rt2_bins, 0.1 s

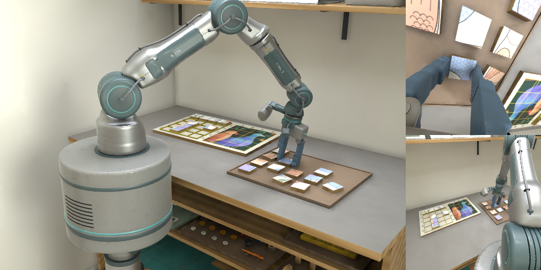R 502 -337 30, 1 21 -98, 10 97 21, 46. Base. Camera -933 -968 652, 78 53 -33, 56 -83 0

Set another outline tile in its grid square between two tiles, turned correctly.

0 129 131 134 128 127 131 143 128 128 128
